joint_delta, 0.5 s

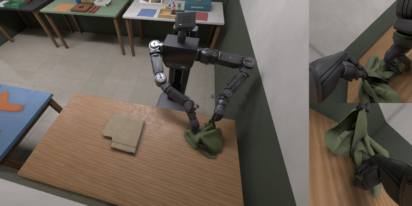R joints 71 -19 -95 48 -136 42 -134, 546 265 18, 11 9 -99, 76 64 14, 24, tips 13 21 104, 17 57 106, 3 58 105, -11 58 102, -23 60 92. L joints 92 92 -108 121 24 -21 64, 509 365 141, 46 -8 -88, -87 15 -47, 0, tips 13 -34 106, 19 -43 106, 2 -39 106, -11 -38 102, -23 -39 92. Torso joints 678. Base. Camera 1081 147 1045, -53 -21 -82, -31 95 -4

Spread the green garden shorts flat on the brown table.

R494489500471509486484499t500500500i500500500m500500500r500500500l500500500 L500500500499501501499500t503473488i498512495m502507496r500499500l500499500 B500500500
